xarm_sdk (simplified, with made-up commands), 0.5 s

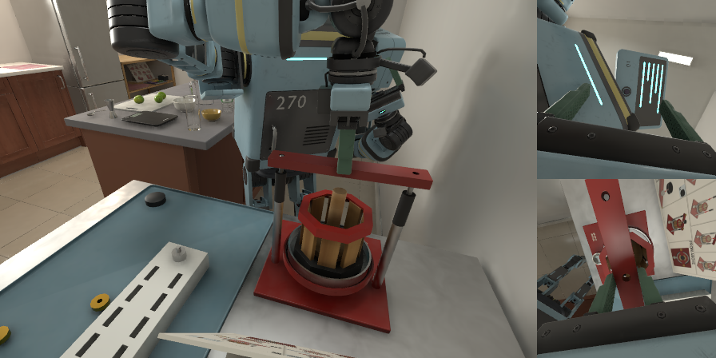R 488 -133 1156, 6 8 -100, 81 -58 0, 36. L 193 113 1234, -18 -58 79, 57 59 56, 110. Base. Camera 803 -381 1337, -81 30 -50, 33 94 3
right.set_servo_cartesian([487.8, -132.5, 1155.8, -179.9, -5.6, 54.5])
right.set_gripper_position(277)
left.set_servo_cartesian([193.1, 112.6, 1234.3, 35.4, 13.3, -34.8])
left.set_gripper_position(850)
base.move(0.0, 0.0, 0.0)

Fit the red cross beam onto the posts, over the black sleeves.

right.set_servo_cartesian([487.8, -132.2, 1148.6, -179.9, -5.6, 54.5])
right.set_gripper_position(182)
left.set_servo_cartesian([193.1, 112.6, 1234.0, 35.4, 13.3, -34.8])
